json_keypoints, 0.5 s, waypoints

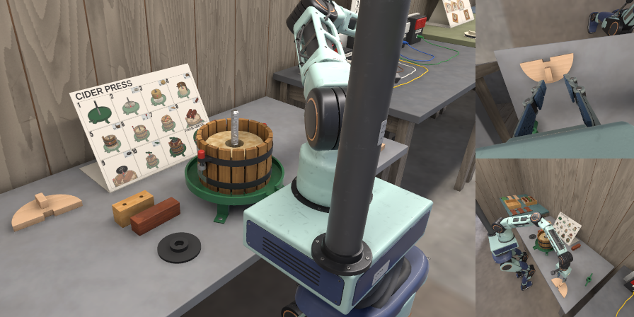R 284 -576 123, -1 2 -100, -15 99 2, 46. Base. Camera -304 575 671, 62 -61 -49, -70 -71 1
{"arm": {"points": [284.8, -578.2, 243.4, 288.7, -609.0, 122.8, 278.6, -543.5, 124.0]}, "base": [0.0, 0.0, 0.000]}

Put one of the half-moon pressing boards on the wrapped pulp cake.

{"arm": {"points": [278.8, -594.1, 205.1, 281.6, -626.8, 85.0, 276.2, -560.7, 85.2]}, "base": [-0.1, -0.1, 0.000]}
